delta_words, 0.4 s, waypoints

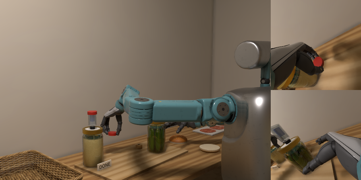R 184 414 1606, -78 34 -53, -56 0 83, 96, tips 16 -12 123, 21 104 125, 4 106 126. L -113 392 1475, 0 100 0, 89 1 -45, 36, tips 15 -20 124, 22 -71 126, 4 -71 125. Base. Camera 529, 0 13 99, 100 1 0

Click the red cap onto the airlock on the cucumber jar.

R right 0t500500500i500501500m500500500 L right 104 up 105 away 37 ccw 1 close 14t501489498i500507499m500504499 B500500500
